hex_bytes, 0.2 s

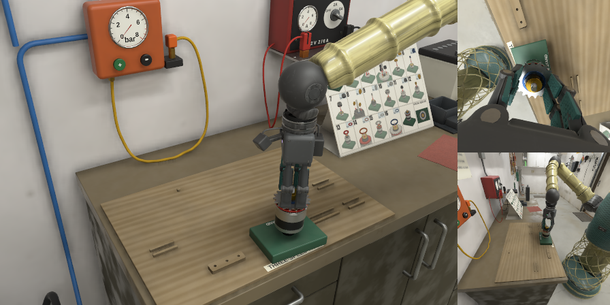R 134 512 717, 0 100 0, 6 0 100, 50. Camera 654, 0 51 86, 100 -1 0

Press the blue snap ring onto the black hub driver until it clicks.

7FE8067D38008008008CA
